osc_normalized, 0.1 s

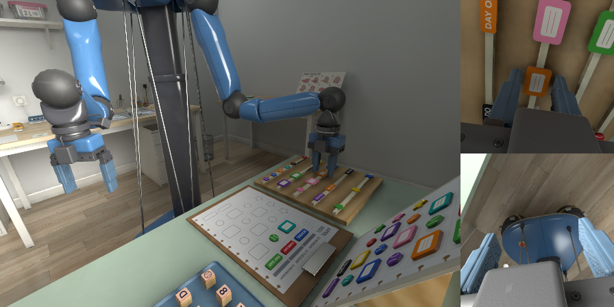R 500 -27 117, 0 0 -100, 0 -100 0, 94. L 291 593 35, 0 0 -100, -70 -71 0, 38. Base. Camera 936 339 362, -93 -6 -37, -5 100 -5

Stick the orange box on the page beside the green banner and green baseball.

[0.000, 0.000, 0.000, 0.000, 0.000, 0.000, -1.00, 0.000, 0.000, 0.000, 0.000, 0.000, 0.000, 0.19, 0.000, 0.000, 0.000]
